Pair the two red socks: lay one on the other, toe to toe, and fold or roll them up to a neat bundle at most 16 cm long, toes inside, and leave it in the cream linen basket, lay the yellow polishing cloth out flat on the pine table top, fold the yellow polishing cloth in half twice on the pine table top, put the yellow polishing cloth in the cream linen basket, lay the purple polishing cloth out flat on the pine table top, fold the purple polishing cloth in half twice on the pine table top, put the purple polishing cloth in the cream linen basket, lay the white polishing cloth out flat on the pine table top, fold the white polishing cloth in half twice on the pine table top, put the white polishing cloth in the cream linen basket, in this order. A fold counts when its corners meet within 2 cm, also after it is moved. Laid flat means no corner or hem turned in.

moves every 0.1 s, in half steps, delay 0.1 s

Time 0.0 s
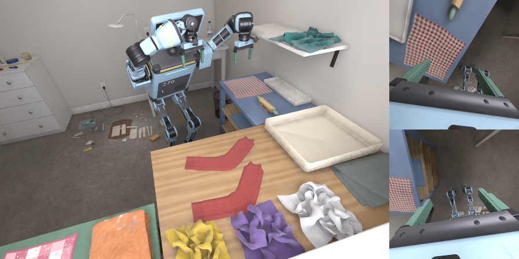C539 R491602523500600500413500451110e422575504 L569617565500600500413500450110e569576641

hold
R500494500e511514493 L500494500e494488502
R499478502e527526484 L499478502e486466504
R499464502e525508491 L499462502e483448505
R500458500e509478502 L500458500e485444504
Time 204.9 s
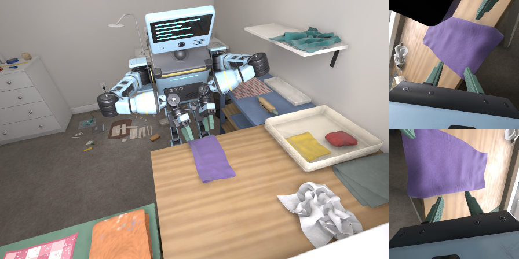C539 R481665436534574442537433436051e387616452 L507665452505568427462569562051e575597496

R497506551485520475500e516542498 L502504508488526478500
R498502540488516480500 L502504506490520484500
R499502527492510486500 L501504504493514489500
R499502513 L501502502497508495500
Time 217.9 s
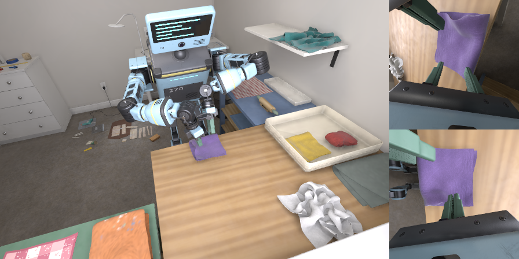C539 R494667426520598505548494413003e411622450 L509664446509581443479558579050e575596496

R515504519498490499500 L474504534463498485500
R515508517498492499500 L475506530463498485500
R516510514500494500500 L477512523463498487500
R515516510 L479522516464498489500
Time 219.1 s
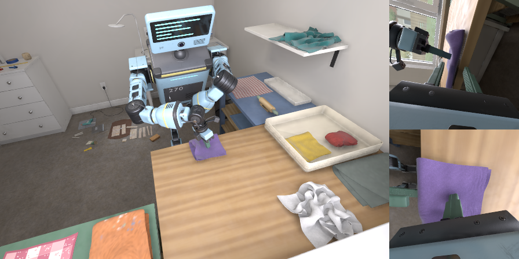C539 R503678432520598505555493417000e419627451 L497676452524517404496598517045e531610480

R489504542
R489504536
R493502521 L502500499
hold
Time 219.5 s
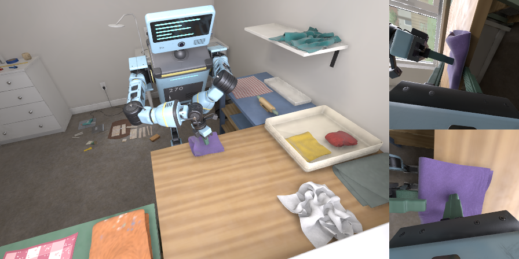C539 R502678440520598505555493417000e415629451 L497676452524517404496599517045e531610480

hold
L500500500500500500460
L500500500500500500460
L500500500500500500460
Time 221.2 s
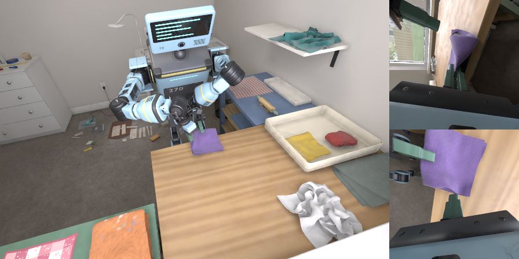C539 R480661429515598510565498424000e402620450 L498669451523538410491593537004e540601482

R445478473 L509456495536500509500
R465488487501502504500 L511454493536500509500
R479494493499508502500 L512450492536500509500
R481494493499510502500 L512448492536500509500
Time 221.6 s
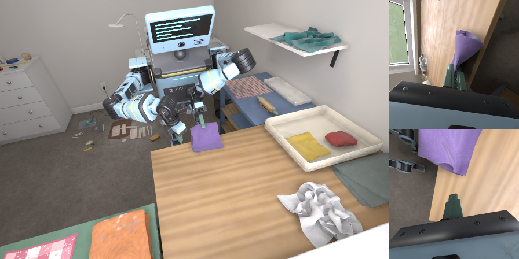C539 R469657424512599511566500425000e394617451 L500658450519564426484577562004e557586490

R482496495499510502500 L511448495538500509500
R484496494499510502500 L513450494538498509500
R484496494499510502500 L513448494536498509500e531474529
R484496494498508501500 L519446493536500509500e528478528
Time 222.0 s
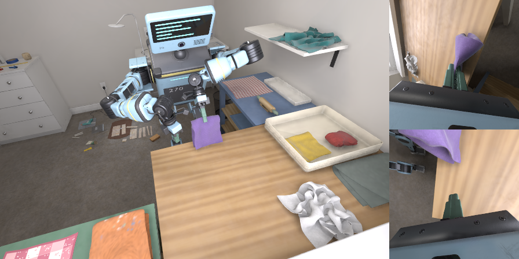C539 R466656423512599509561500421000e392616451 L502648449515581443480559579004e565581496

R484496496498508501500 L540448487534500510500
R487498497500508500500 L563450479527500509500
R493498498 L584462473518500504500
L595472470508500500500
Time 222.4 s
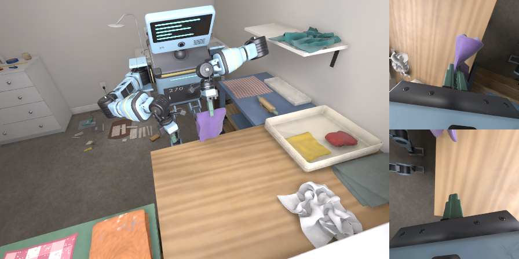C539 R463655422512599508556500417000e389616452 L512636445509592462477539589004e573579502

L601478468504500501500e549512536
R500500500 L603480466e545512536
L601480467e537512531
L599480469502500499500e530510525
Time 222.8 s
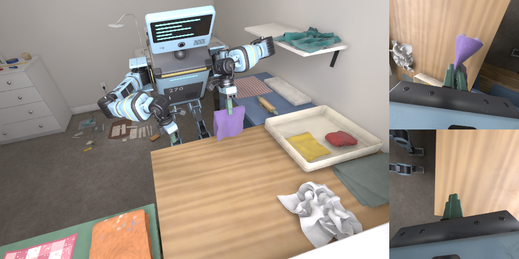C539 R463655422512599508556500417000e388616452 L534631438508593465477536591004e584581510

L601480468
L601480467
R500502500501500502500 L601480467502500499500
L597480468
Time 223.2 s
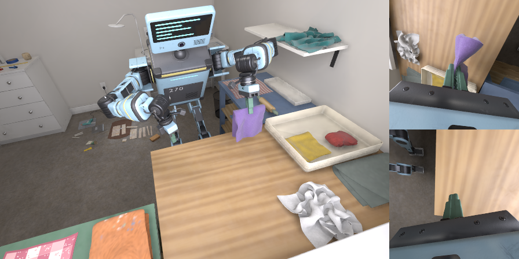C539 R463655422511599508556500417000e389616452 L559626430508594466477534591004e591585515

L580484472e503502503
L557488480
L530490490
L512498497
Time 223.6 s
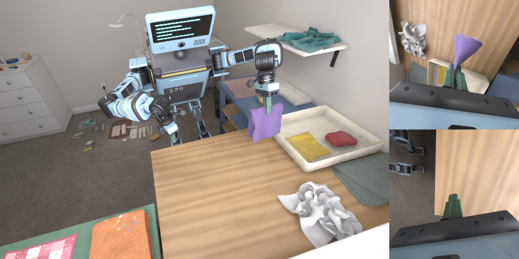C539 R463655422511599508556501417000e389616452 L572624425508594467477534591004e592586515

hold
hold
hold
B502499500
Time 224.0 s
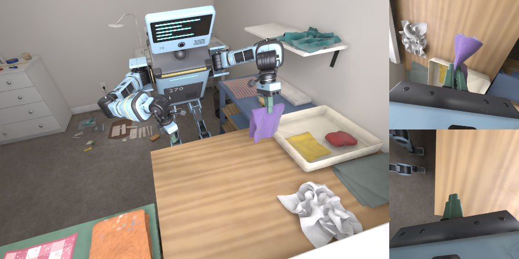C539 R463655422511599508556500417000e389616452 L572624425508594466477535591004e592586515

B510496500
L499500498502500499500 B521490500
B533484500
B543480500
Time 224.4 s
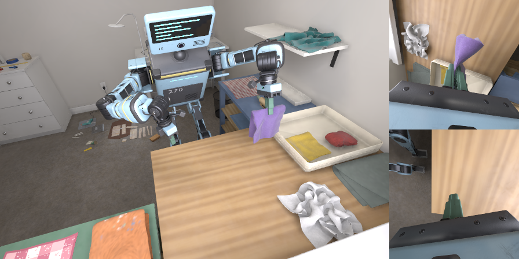C539 R462655416511599508556500417000e388616447 L571623420508594467477534591004e591586511

B551477501
B555474501
B556473501
B555474500
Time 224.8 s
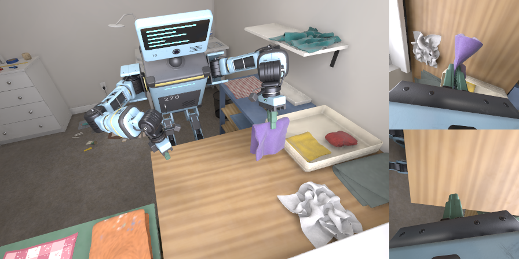C539 R457655392511599508556500417000e384616424 L567624395508594467477534591004e586586488

B551476500
B544479500
B534484500
B523490500
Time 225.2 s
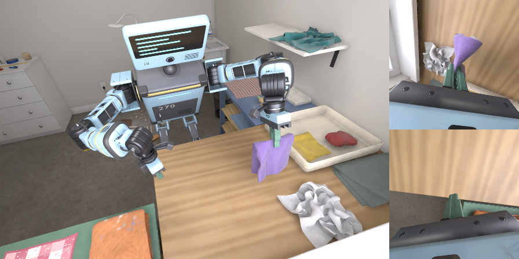C539 R452656368511599509556501417000e379616400 L562624372508594467477534591004e582586464

B511495500
L502498506
hold
hold
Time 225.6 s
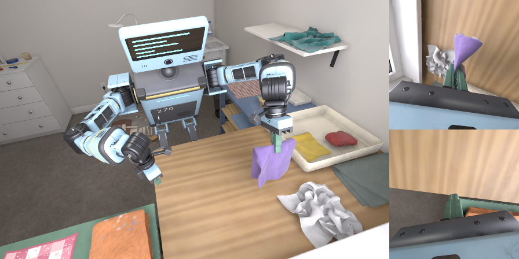C539 R452655364511599508557501418000e378616393 L561624367508594467477534591004e580586457

hold
hold
hold
hold
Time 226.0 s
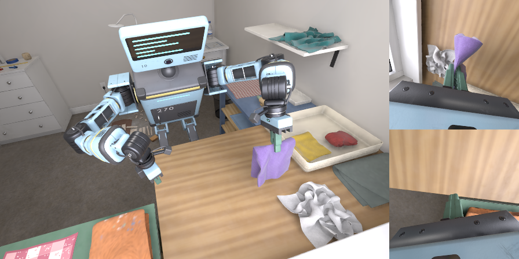C539 R452655364511599508556500417000e378616393 L561624368508594467477534591004e580586458

hold
hold
hold
hold
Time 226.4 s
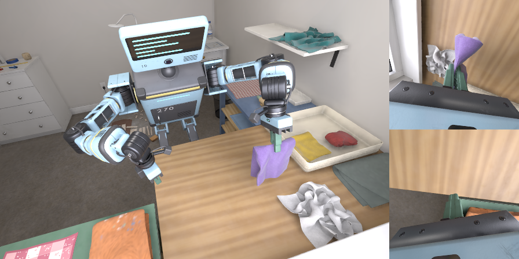C539 R452655364511599508556500417000e378616393 L561624368508594467477534591004e580586458

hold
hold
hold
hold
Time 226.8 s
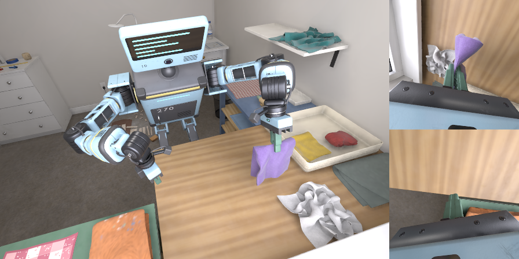C539 R452655364511599508556500417000e378616393 L561624368508594467477534591004e580586458

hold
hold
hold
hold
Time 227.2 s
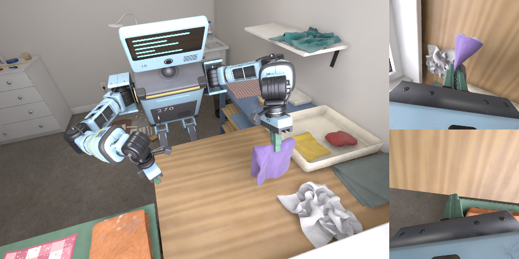C539 R452655364511599508556500417000e378616393 L561624368508594467477534591004e580586458

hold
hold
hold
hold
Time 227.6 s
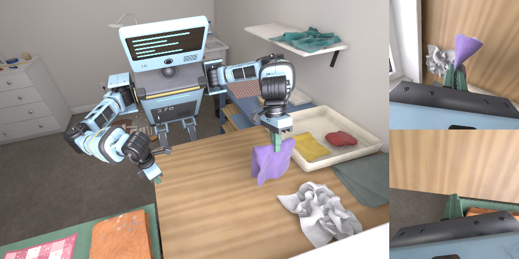C539 R452655364511599508556500417000e378616393 L561624368508594467477534591004e580586458

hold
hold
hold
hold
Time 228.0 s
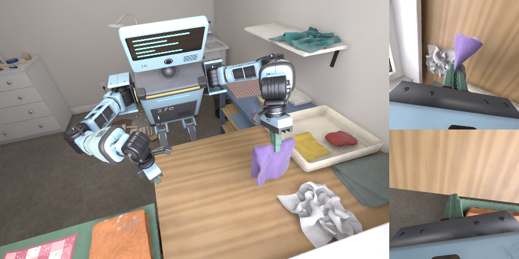C539 R452655364511599508556500417000e378616393 L561624368508594467477534591004e580586458

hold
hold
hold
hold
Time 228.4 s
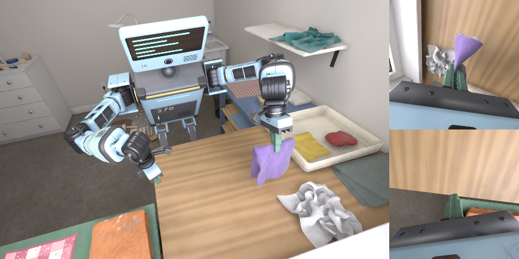C539 R452655364511599508556500417000e378616393 L561624368508594467477534591004e580586458

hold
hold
L527500501
L559500503498500499500
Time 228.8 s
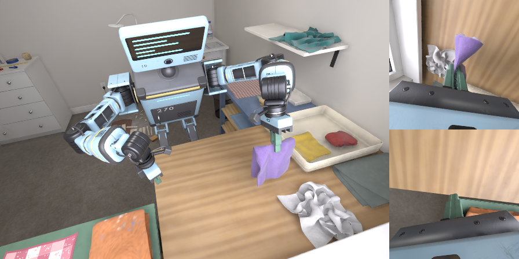C539 R452655364511599508556500417000e378616393 L563624368509594467477534591004e581586458

L586500506496500499500
L601498506496500499500e523514525
L607496506496500499500e519510526
L609498506496500499500e516510521
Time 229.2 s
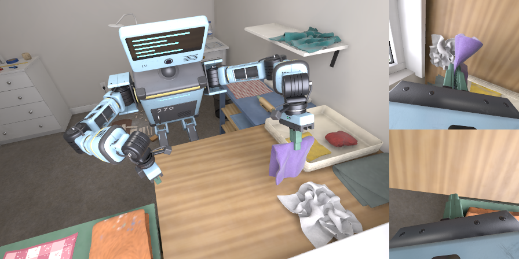C539 R452655364511599508556500417000e378616393 L581623368509593464478537590004e585589462

L608500510496500499500e515512517
L610500516e512514513
L606504523e509514512
L603504528e506508509
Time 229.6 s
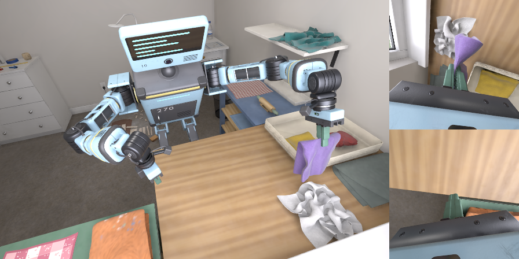C539 R452655364511599508556501417000e378616393 L607624372509592462478539589004e589592466

L603504534
L597508538502500499500
L582528534504498499500
L557548528
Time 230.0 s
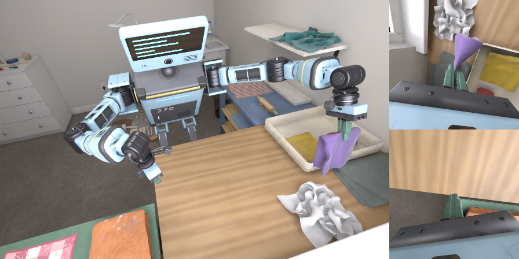C539 R452655364511599508556500417000e378616393 L626625378509592462478539590004e589594466

L527566532500500500500
L501570541496500499500
L487564553489500499500e545534606
L482554563487502497500e538530616
